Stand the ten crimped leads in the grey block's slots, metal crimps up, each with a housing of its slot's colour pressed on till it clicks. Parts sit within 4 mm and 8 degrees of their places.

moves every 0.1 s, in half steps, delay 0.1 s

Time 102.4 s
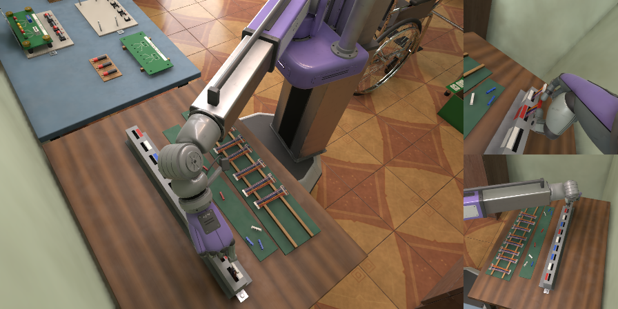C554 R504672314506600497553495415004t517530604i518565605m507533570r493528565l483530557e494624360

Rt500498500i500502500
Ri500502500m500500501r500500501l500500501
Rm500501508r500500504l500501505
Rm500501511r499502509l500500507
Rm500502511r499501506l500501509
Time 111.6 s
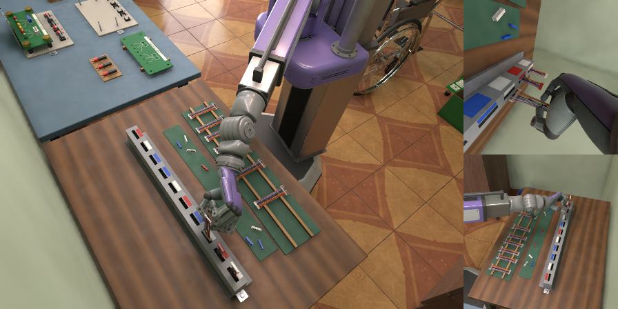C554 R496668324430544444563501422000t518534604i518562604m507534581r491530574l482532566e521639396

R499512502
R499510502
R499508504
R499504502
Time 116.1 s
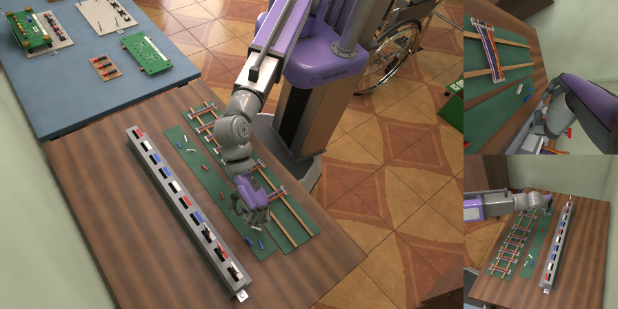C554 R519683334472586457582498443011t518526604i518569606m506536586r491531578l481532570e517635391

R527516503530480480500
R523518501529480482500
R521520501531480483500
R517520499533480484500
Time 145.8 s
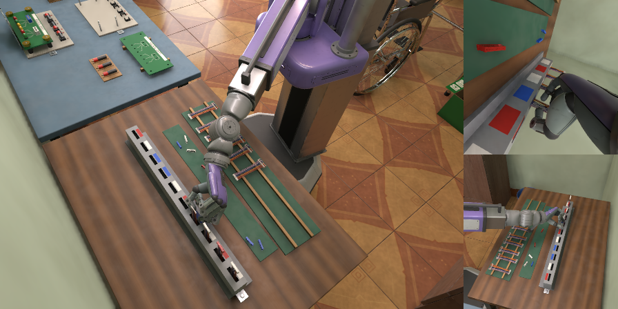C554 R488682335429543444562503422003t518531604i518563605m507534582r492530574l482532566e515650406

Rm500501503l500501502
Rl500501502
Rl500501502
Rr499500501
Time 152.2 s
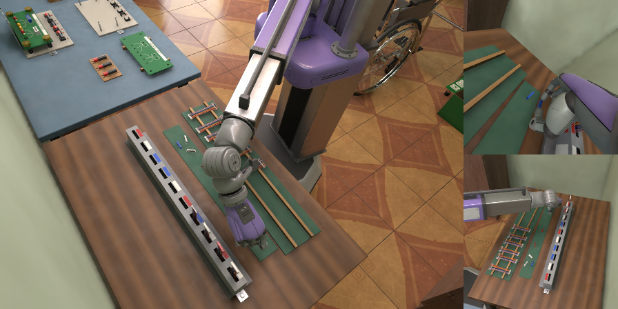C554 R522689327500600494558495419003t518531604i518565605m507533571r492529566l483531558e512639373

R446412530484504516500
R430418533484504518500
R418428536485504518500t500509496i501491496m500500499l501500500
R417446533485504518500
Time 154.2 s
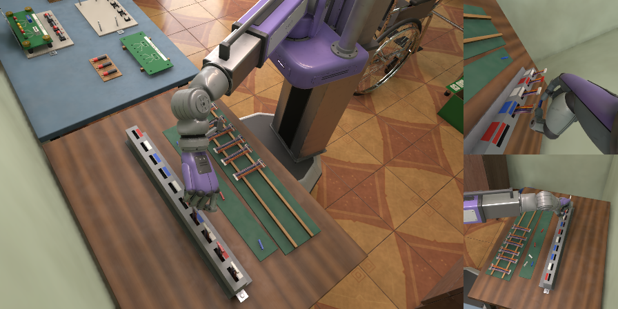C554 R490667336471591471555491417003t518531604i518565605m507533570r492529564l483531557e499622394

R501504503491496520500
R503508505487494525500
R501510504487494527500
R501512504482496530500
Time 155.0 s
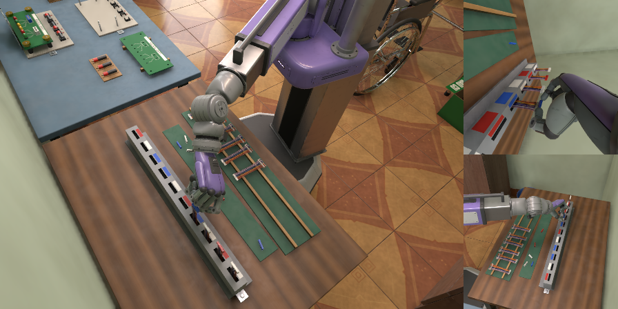C554 R489670336448573456560494420003t518531604i518565605m507533570r492529564l483531557e507630401

hold
R498498499
hold
hold
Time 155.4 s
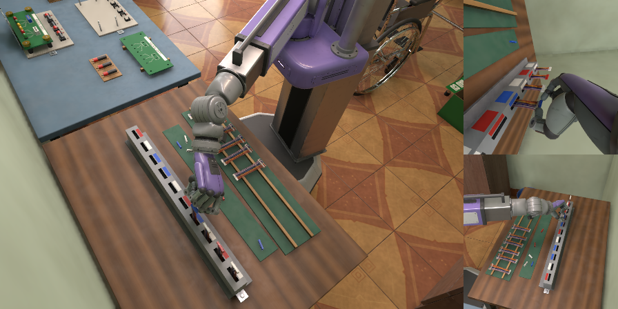C554 R488671336448573456560494420003t518531604i518565605m507533570r492529564l483531557e507631401

R500498500
hold
R499498502
hold
R499498504
hold
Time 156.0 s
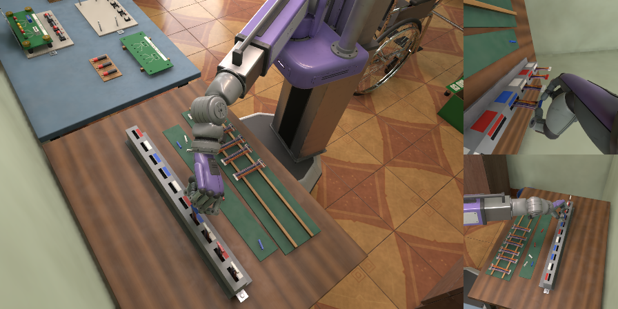C554 R488671335448573456560494420003t518531604i518565605m507533570r492529564l483531557e507631401

hold
R502498501
R503498499
hold
hold
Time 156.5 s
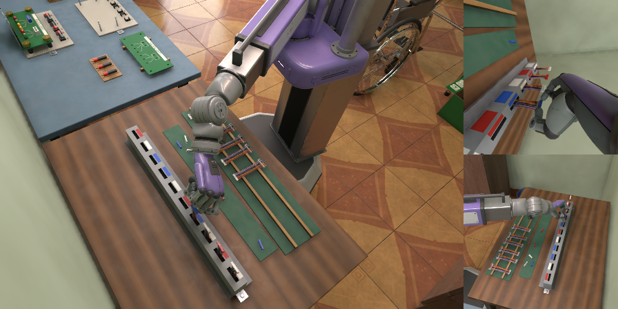C554 R489671335448573456560494420003t518531604i518565605m507533570r492529564l483531557e507631400

R500496500
hold
hold
hold
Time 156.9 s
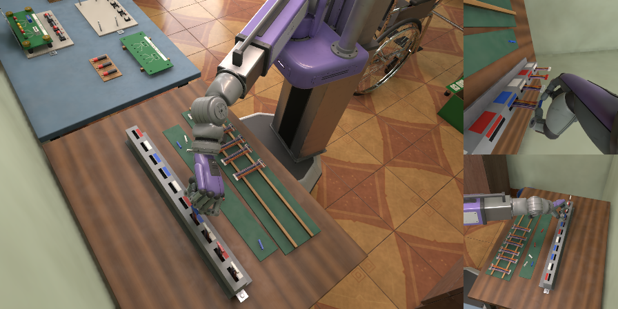C554 R489671335448573456560494420003t518531604i518565605m507533570r492529564l483531557e507631400

R499498504503500497500
R499498504507500492500
R497498503508500488500
R497498501511500485500
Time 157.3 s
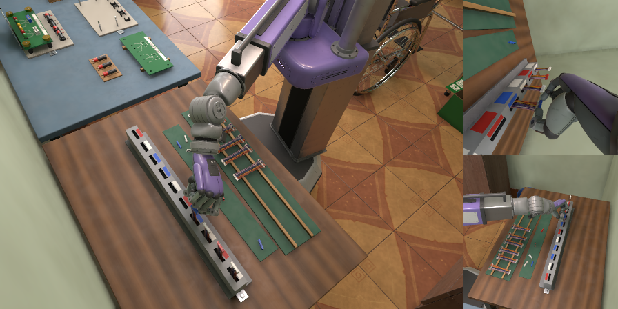C554 R489671335451576458560495420003t518531604i518565605m507533570r492529564l483531557e506630399

R496496501512500483500
R496496501513500481500
R496496501513500479500
R497496501515500480500
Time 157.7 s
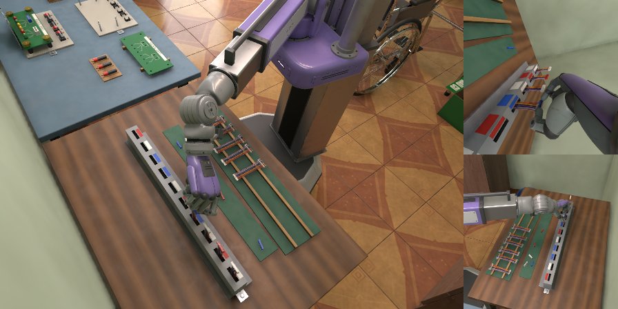C554 R488671335460584464560494420003t518531604i518565605m507533570r492529564l483531557e502627396

R496496499515500480500
R496496499516500478500
R496498499516500478500
R498498499516500476500
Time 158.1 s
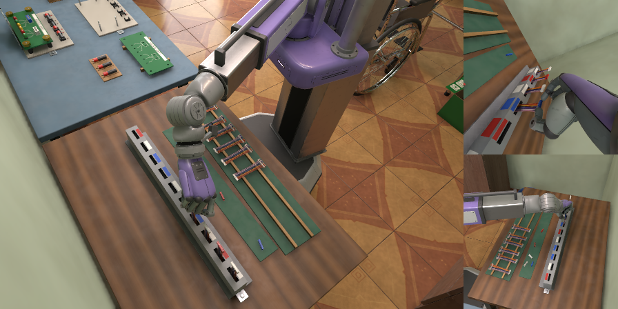C554 R488671335472592474559494419003t518531604i518565605m507533570r492529564l483531557e496625391

R497498501516500476500
R496498501516500476500
R496498501518500479500
R496498499518500479500
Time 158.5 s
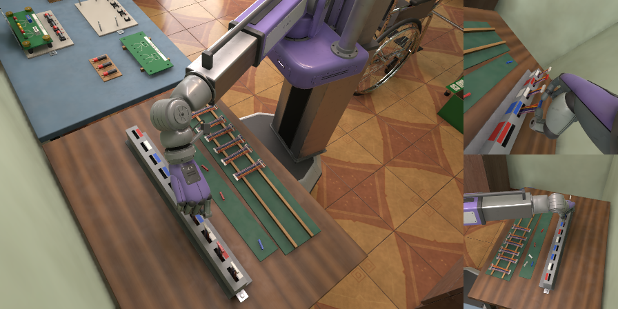C554 R488671335487598484558494418003t518531604i518565605m507533570r492529564l483531557e489623386

R498500499516500478500
R498500499513500479500
hold
R499500502504500495500
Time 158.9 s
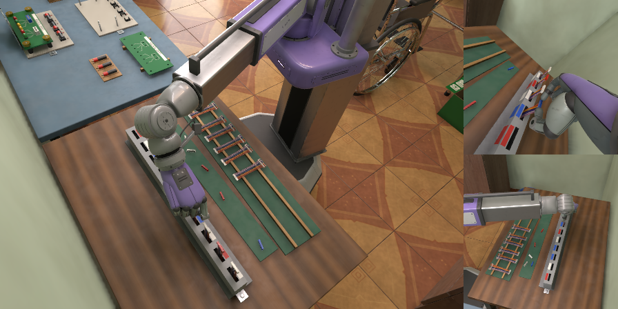C554 R488671335501600494557495418003t518531604i518565605m507533570r492529564l483531557e483622381

hold
hold
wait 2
R501502504
hold
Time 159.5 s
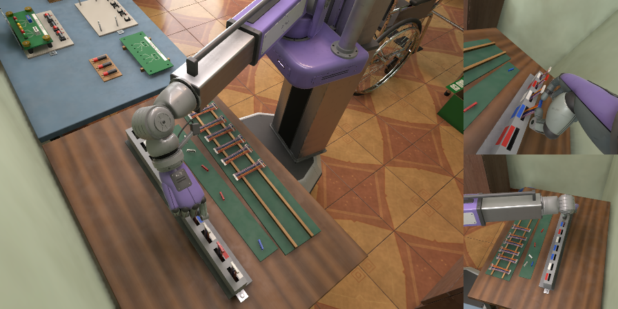C554 R488671335502600495557495418003t518531604i518565605m507533570r492529564l483531557e482622380

hold
Rt499497502i499503502m499503517r499503514l499502514
hold
hold
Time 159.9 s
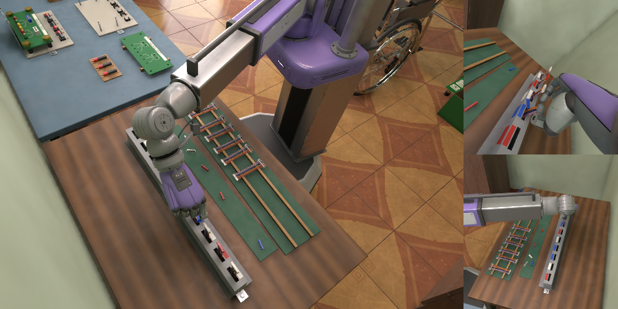C554 R488672335502600495557495418000t518537601i519559602m507533574r492529568l483531560e482623380

Rm500501503
Rm500501501
hold
hold
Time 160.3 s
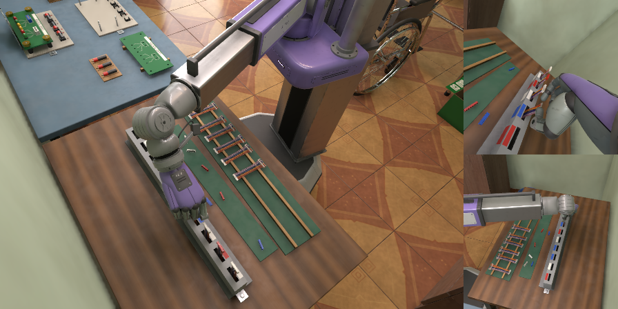C554 R488672335502600495557495418002t517532604i518564605m506536586r491532579l482532570e482623380

hold
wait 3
R501490503
R501482503
R501472503
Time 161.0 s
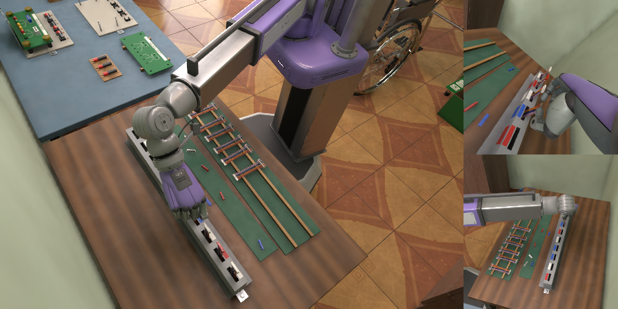C554 R488671335502600495557495418003t517532604i518564605m506536587r491532579l482532570e482622380

R501470504t500498500i500501500
R512476515497500503500t500495501i499505500
R522492528496498507500t500495501
R530516544494498511500t500497500
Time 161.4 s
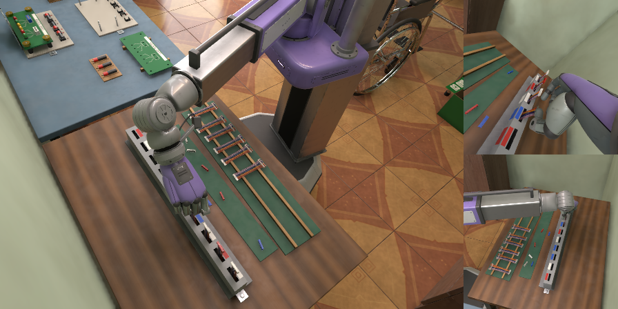C554 R489666337501600494557495418007t517529605i518567605m506536587r491532579l482532570e483618381

R528538554492498512500i500501500
R525560557492496512500
R520570555492496512500
R514576547492496512500
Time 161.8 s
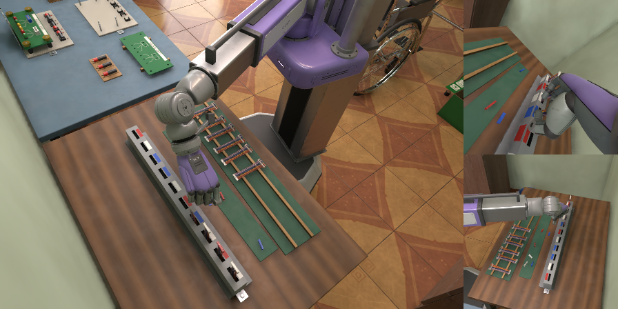C554 R494675346493599489559495420010t518527604i518569605m506536587r491532579l482532570e491624392

R510570539492498510500
R507560530495498509500
R503552522495498509500
R502542513496498507500
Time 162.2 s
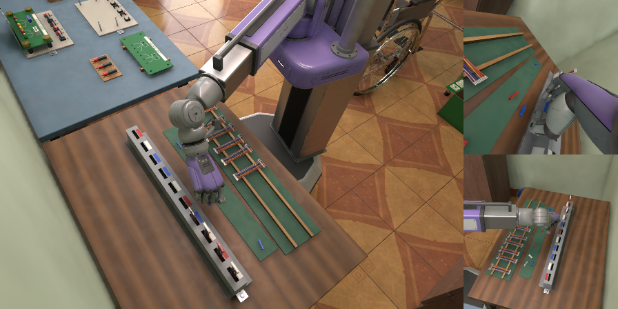C554 R496688353487598484561495421010t518527604i518569605m506536587r491532579l482532570e496636401

R501532509496500505500
R501516504499500504500
hold
hold
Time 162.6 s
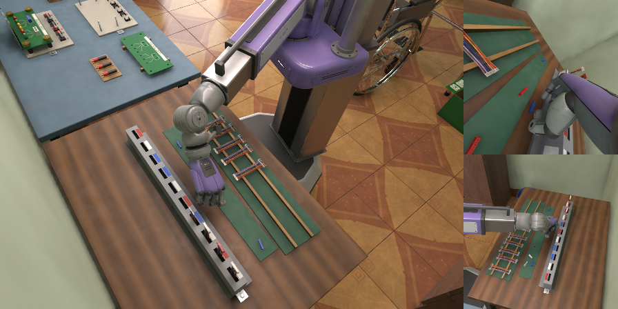C554 R496694354483597482561496421010t518527604i518569605m506536587r491532579l482532570e498641404

hold
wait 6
R499506502498502499500
R499512502
R499516502500502500500
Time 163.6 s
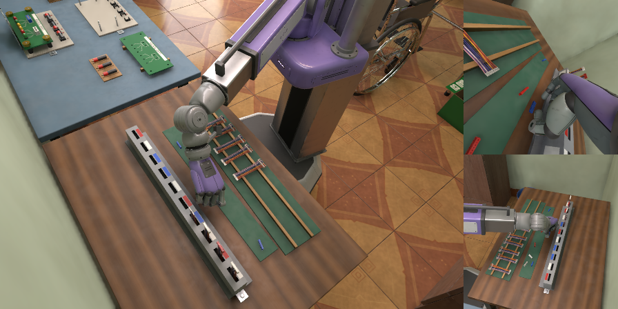C554 R496694354483597482561496421010t518527604i518569605m506536587r491532579l482532570e498642404

R502516501
R502516501
R499514502
R499510502
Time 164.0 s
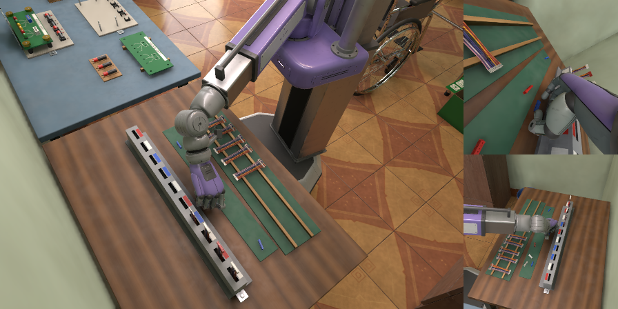C554 R496698354483597482560496420010t518527604i518569605m506536587r491532579l482532570e498645403

R499506502
hold
hold
Rt500502500i500498500
Rt500505500i501495500
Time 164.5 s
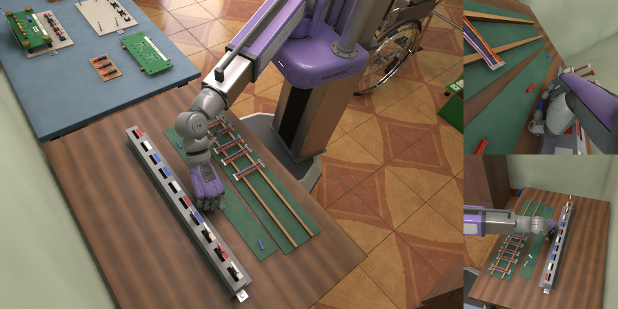C554 R496700354483597482560496420010t518527604i518568605m506536587r491532579l482532570e498646403

Rt500503499i500498499m500500498r500499498l501500500
Rt500499500i500499500m500500499r500499499l500500501
Rt500500499i500498499r500499498l501500500
Rt500501499i500497499m500498496r500499496l501499497
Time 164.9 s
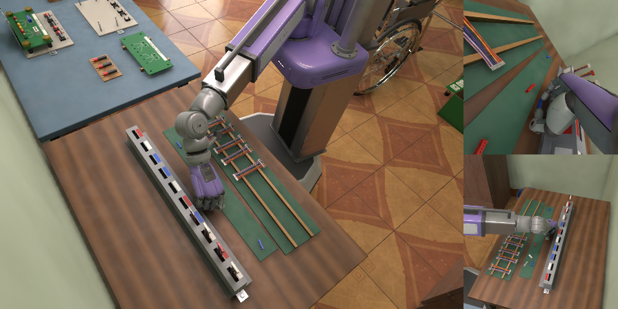C554 R496699354483597482560496420007t517529604i518566605m506536586r491531578l482532570e498646403

Rt500502499
Rt500503499i500497499m500498496r500499496l501499496
Rm500499496r500499496l501500497
Rt500502499m500499496r500499496l501500497
Rr500499496
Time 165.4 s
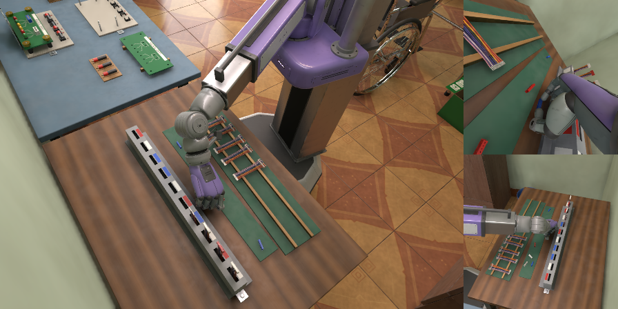C554 R496699354483597482560496420004t518530604i518565605m506534581r491530574l482531565e498646403

Rr500500497
R501496503
R501492503
R499480502
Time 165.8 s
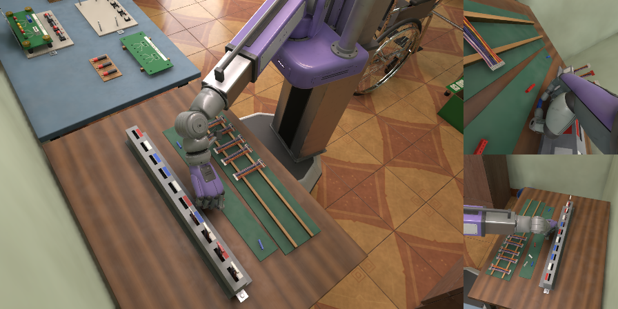C554 R496699354483597482560496420004t518530604i518565605m506533578r492530571l483531563e498646403

R499464502
R499462502
R501474503
hold
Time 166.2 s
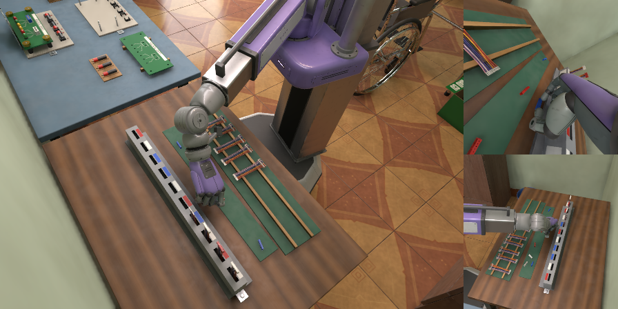C554 R496695354483597482560496420004t518530604i518565605m506533578r492530571l483531563e498642404

hold
hold
R503482503498504499500
R509466503500510500500
R524452504500520500500
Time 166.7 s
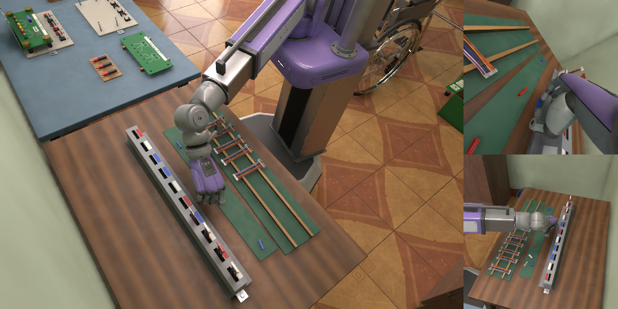C554 R496692354483597482560496420004t518530604i518565605m506533578r492530571l483531563e498640404

R537454502500528500500
R552468503500536500500
R557488500500538500500
R556510498500538500500
